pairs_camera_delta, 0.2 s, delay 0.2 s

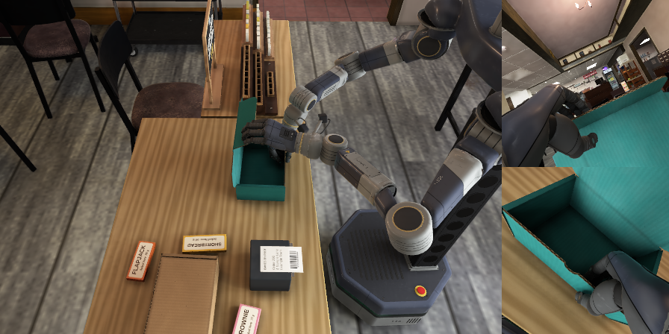R 116 -24 1357, 29 71 64, -95 28 12, 2, tips 17 38 124, 21 56 126, 4 53 124, -12 49 122, -28 50 109. L 5 -90 1132, -74 15 66, 62 54 57, 31, tips 15 -24 124, 21 -69 126, 4 -71 124, -12 -70 121, -28 -70 109. Base. Camera 1843, 0 -65 -76

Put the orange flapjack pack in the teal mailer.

R: position x=+0 y=-4 z=-6 grip=+22 thumb thumb_x=-1 thumb_y=-11 thumb_z=+0 index index_x=+0 index_y=+12 index_z=-1 middle middle_x=+0 middle_y=+12 middle_z=+1 ring ring_x=+0 ring_y=+15 ring_z=+0 little little_x=+0 little_y=+15 little_z=+0 | L: position x=+29 y=-25 z=-33 rotation rx=-0.9 ry=+5.8 rz=-4.9 thumb thumb_x=+0 thumb_y=+0 thumb_z=+1 index index_x=+0 index_y=+0 index_z=+0 middle middle_x=+0 middle_y=+1 middle_z=+1 ring ring_x=+0 ring_y=+0 ring_z=+1 little little_x=+0 little_y=-1 little_z=+0 | base forward=+0 left=+0 turn_left=+0.0
